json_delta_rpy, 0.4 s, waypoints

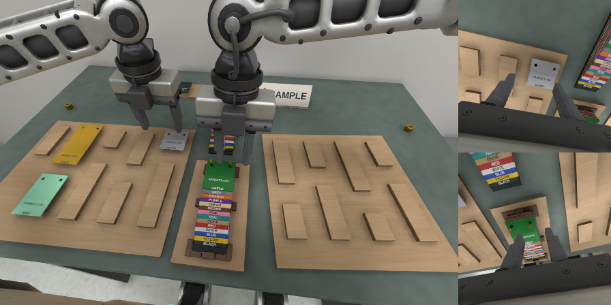R 333 25 86, -20 0 -98, 1 -100 0, 36. L 419 191 67, 0 0 -100, 1 -100 0, 66. Base. Head 6 52. Camera 115 8 374, 62 7 -78, 11 -99 0

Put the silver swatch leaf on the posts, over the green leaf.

{"right": {"position": {"x": 39.2, "y": -86.9, "z": 4.6}, "rotation": {"roll": 0.0, "pitch": -2.4, "yaw": -0.5}, "grip": 0.31}, "left": {"position": {"x": -0.4, "y": -16.7, "z": -15.0}, "rotation": {"roll": -0.1, "pitch": -0.2, "yaw": 0.2}}}
